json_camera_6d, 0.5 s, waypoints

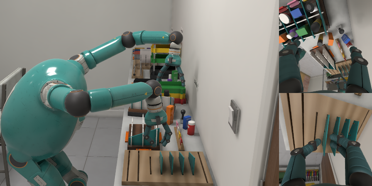R 78 202 1405, 12 93 36, 97 -19 17, 22, tips 0 -20 145, 12 19 146, -12 19 146. L 169 -62 1865, -11 98 18, 86 18 -48, 126, tips 0 75 145, 12 -74 147, -12 -74 146. Base. Camera 754, 2 -94 -33
{"right": {"position": [0.078, 0.202, 1.405], "rotation": [-0.225, -0.324, 0.919, 0.967, -0.192, 0.169], "gripper": 0.022, "thumb": [0.000, -0.020, 0.145], "index": [0.012, 0.019, 0.146], "middle": [-0.012, 0.019, 0.146]}, "left": {"position": [0.169, -0.062, 1.865], "rotation": [0.503, -0.101, 0.858, 0.858, 0.180, -0.482], "gripper": 0.126, "thumb": [0.000, 0.075, 0.145], "index": [0.012, -0.074, 0.147], "middle": [-0.012, -0.074, 0.146]}, "base": [0.000, 0.000, 0.000]}

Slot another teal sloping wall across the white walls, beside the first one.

{"right": {"position": [0.082, 0.228, 1.380], "rotation": [0.003, -0.325, 0.946, 0.991, -0.128, -0.048], "gripper": 0.022, "thumb": [0.000, -0.020, 0.145], "index": [0.012, 0.019, 0.146], "middle": [-0.012, 0.019, 0.146]}, "left": {"position": [0.169, -0.062, 1.866], "rotation": [0.503, -0.101, 0.858, 0.858, 0.180, -0.482], "gripper": 0.126, "thumb": [0.000, 0.075, 0.145], "index": [0.012, -0.074, 0.146], "middle": [-0.012, -0.074, 0.147]}, "base": [0.000, 0.000, 0.000]}
